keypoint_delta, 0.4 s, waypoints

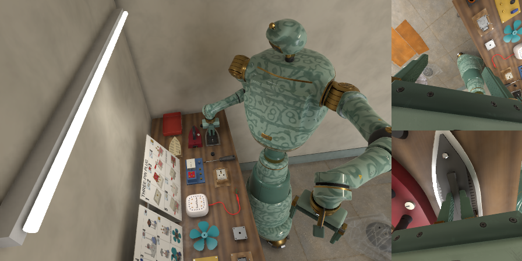R -12 1150 1195, 1 100 2, 100 -1 5, 14. L 270 723 323, 0 100 0, -75 0 67, 110. Base. Camera 2037, -7 68 73, 99 11 0

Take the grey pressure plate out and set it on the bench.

R500486500514500501486500499 L499500500500500500500500500 B500500500
